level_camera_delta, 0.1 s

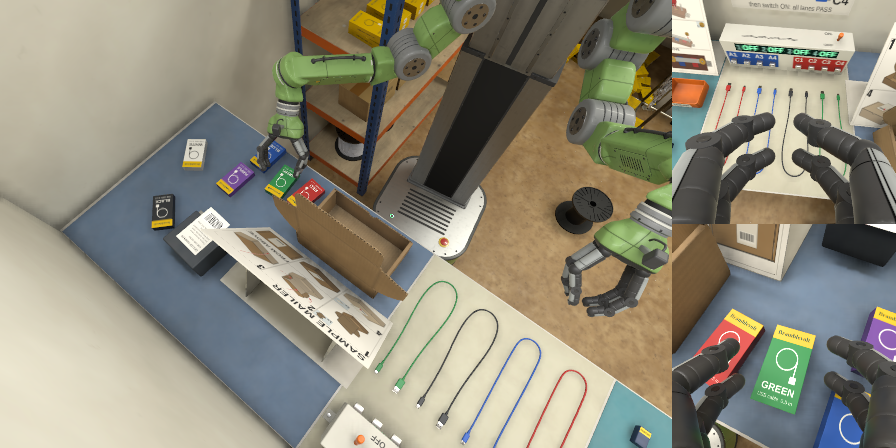R -130 888 565, -15 77 -62, -97 0 23, 76, tips 18 -46 147, 18 46 146, -18 46 146, -18 -46 146. L 434 620 142, -38 72 -58, -83 0 55, 15, tips 18 16 147, 18 -16 146, -18 -16 147, -18 16 147. Base. Camera 1763, 2 91 41, 100 -2 0

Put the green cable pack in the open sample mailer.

R497526488499499501501t500500500i500500500m500500500r500500500 L500500500500500500501t500499499i500499501m500499500r500501500
